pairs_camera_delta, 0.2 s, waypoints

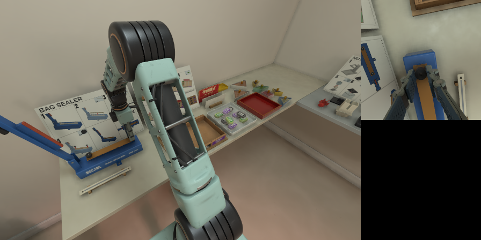R -256 77 750, 0 73 68, 61 54 -58, 25. Base. Camera 673, 0 -74 -68

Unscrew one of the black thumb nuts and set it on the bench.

position x=+1 y=+0 z=+0 rotation rx=+0.2 ry=-41.0 rz=-37.8 grip=-24 | base forward=+0 left=+0 turn_left=+0.0
